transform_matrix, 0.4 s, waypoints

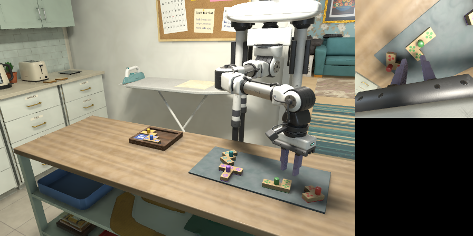R 833 110 82, -1 -1 -100, -57 -82 1, 30. Base. Camera 1597 47 518, -87 -34 -34, -35 94 -5
matrix: 0.819 -0.573 -0.010 0.833 -0.573 -0.819 -0.006 0.110 -0.005 0.010 -1.000 0.082; gripper: 0.030
base: 0.000 0.000 0.000

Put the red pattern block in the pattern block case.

matrix: 0.780 -0.626 -0.005 0.859 -0.626 -0.780 -0.004 0.190 -0.001 0.007 -1.000 0.072
